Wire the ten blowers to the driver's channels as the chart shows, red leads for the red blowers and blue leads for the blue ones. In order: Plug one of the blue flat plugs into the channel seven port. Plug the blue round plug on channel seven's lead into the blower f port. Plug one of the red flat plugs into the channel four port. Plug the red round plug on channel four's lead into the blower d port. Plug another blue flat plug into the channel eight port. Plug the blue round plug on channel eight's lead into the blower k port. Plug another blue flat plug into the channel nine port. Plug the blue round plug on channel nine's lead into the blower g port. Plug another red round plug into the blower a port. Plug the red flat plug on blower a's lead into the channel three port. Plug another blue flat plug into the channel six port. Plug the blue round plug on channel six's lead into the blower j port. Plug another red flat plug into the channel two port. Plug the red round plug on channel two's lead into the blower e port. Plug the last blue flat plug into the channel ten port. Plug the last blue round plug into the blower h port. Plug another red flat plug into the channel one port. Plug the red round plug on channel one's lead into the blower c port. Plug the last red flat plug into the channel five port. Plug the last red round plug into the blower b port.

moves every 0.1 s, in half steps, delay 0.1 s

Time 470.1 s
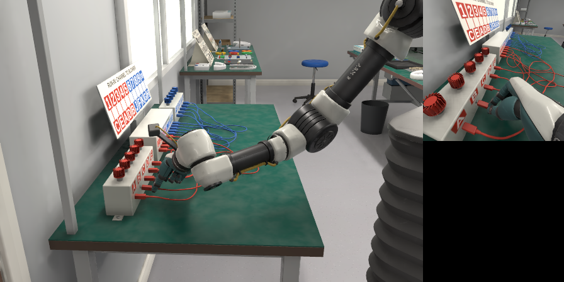C521 R464615473444583504507500600000t514540626i517550625m506544568r490542560l478541555e565576472

R484494494t503515495i503487495m500500497r500501497l500501498
R480494493t503516495i503485494m500500497l500501498
R477492494t503517494i502483493m500501498
Ri499482492r500500499
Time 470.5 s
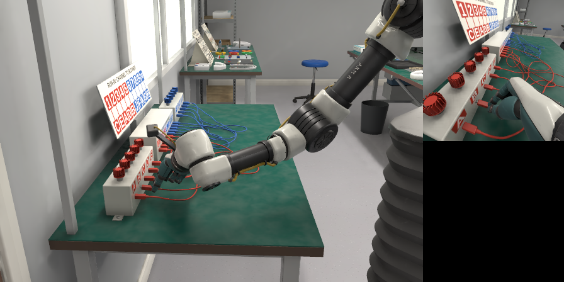C521 R464616474445583505508499600000t515543625i521551626m506544564r490543557l478542552e564575470

Rt499518493i496485493
R480498493i498484493
hold
Rt504517494m500500499
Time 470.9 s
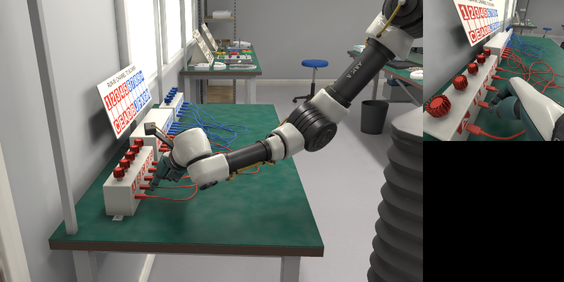C521 R462614473444583505507499600000t512543625i517551626m506545563r490543556l478542551e563575470

R490498499t503512496i501486495r499501499l500500499
R497496503t503511497i501488496
R503496505t503509497i501491497m500500501r499500500l501500500
Rt503502498i500500499m500499505r500498503l501500501
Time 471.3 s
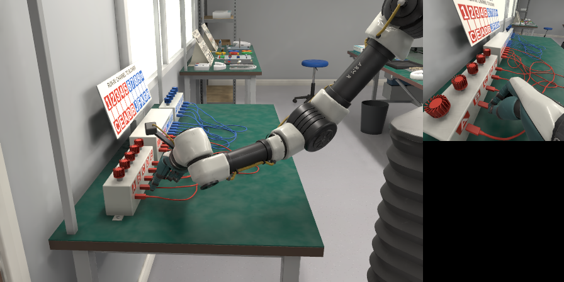C521 R462614473444583504507500600000t512542625i517550625m506545562r490543556l478542551e564575471

Rt502494499i498510500m500498508r501497508l501498505
Rt502491499i498514501m500500506r501498505l501498508
Rt502491499i498515500m500500506r500499503
Rt501494500i499513500m500500502r500500502l500499504
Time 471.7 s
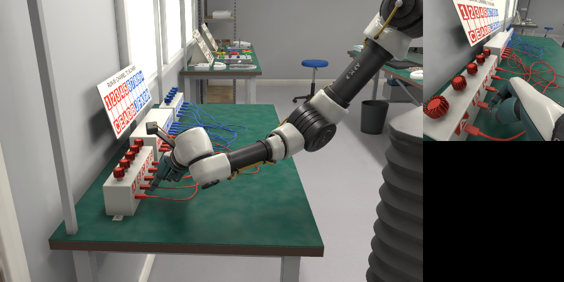C521 R462615474444582504506500600000t514536625i516554625m506543569r490540562l479540555e564575472

Rt500498500i499503500m500500502
Ri500499500m500500502r500500502
R504496498t500501500r500500502
Ri500498500r500500502
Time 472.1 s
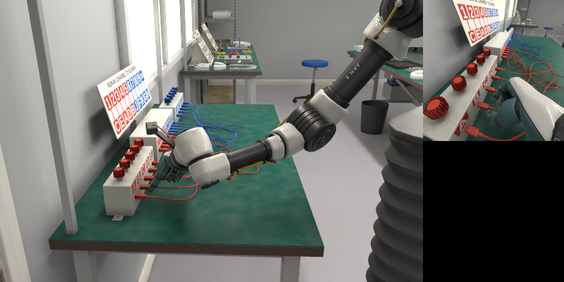C521 R462615474443582504506500600008t515531624i515564625m506544573r490540564l478539559e564575472

hold
hold
hold
R506486499
R510474498
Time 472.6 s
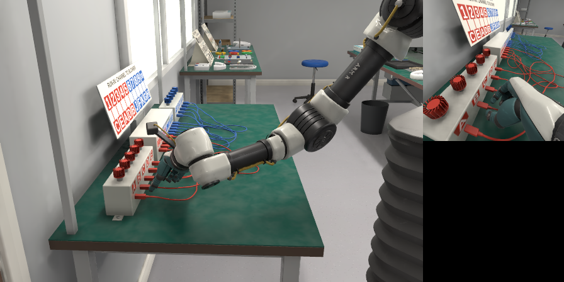C521 R463615474444582504506500600007t515531624i515562625m506544574r490540566l478539559e564575472

R518460497500498500500
R530452492500494497500t500494500i500506500
R551450483499484494500t500482500i500518500
R568454471501476490500t500471500i500529500
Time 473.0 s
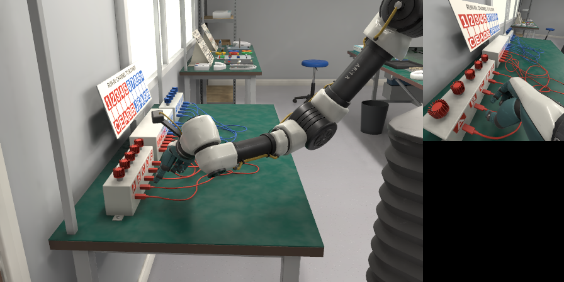C521 R467606472444583502503500600011t515529624i515565625m506544574r490540566l478539559e566576476

R579460464502472488500t500467500i500532500
R582464461502470488500t500473499i500524499
R583472460502468488500t500484498i500515498
R581476459503466487500t500493498
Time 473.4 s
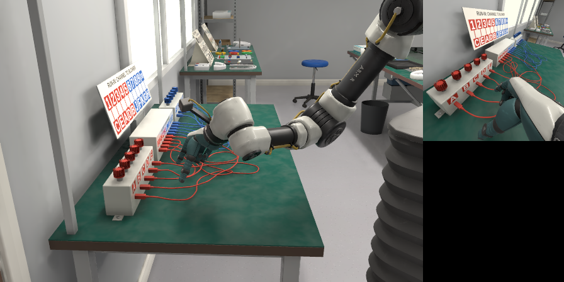C521 R484599465452587492482500598066t515492624i515602625m506544574r490540566l478539559e575578486

R579480459503466487500
R577482460503468487500
R570484462505472488500
R562486466505474491500
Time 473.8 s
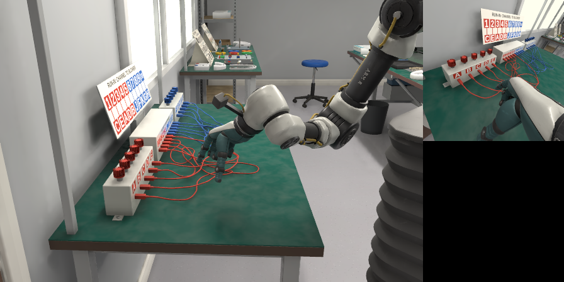C521 R501595456463591483459500591072t515488623i515605623m506544574r490540566l478539559e585581489

R550488471504480493500
R536490478502486494500
R519494487503492497500
R507498495
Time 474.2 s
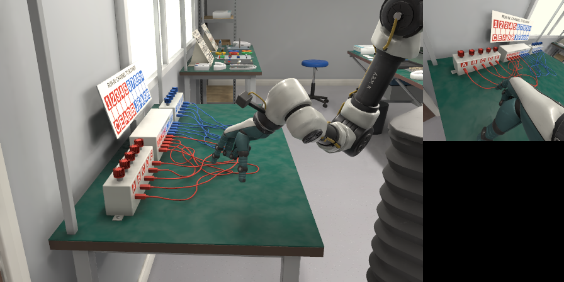C521 R511593451470593481447500585072t515488623i515606623m506544574r490540566l478539559e594585485

hold
hold
hold
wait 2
R501498496
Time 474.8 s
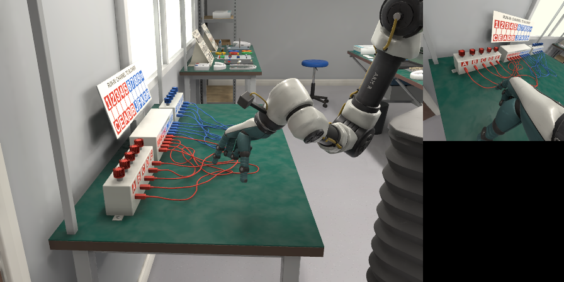C521 R511593451470594482447500585072t515488623i515606623m506544574r490540566l478539559e594585484

hold
R500498497
hold
hold
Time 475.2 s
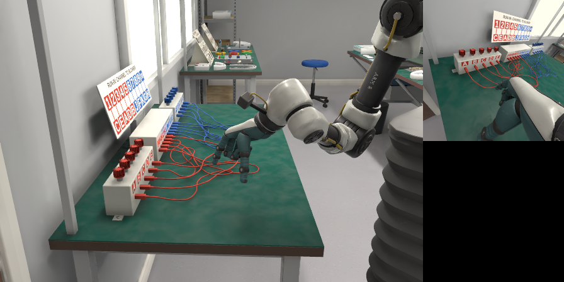C521 R511593451470594482447500585072t515488623i515606623m506544574r490540566l478539559e594585484

hold
hold
hold
hold
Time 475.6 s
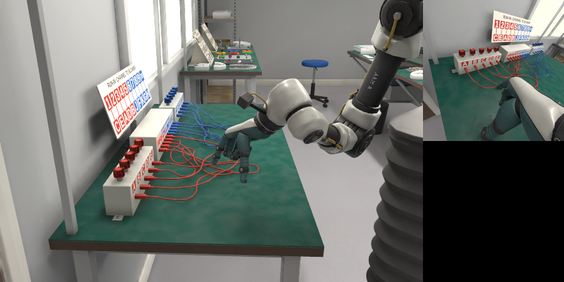C521 R511593451470594482447500585072t515488623i515606623m506544574r490540566l478539559e594585484

hold
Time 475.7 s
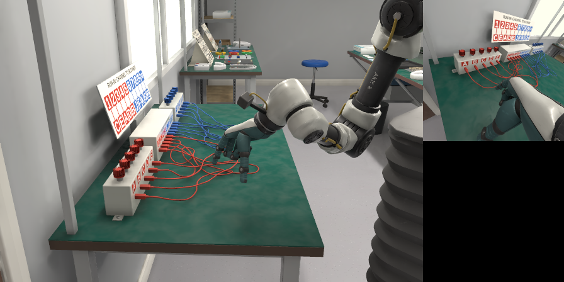C521 R511593451470594482447500585072t515488623i515606623m506544574r490540566l478539559e594585484

hold
hold
hold
hold
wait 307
done
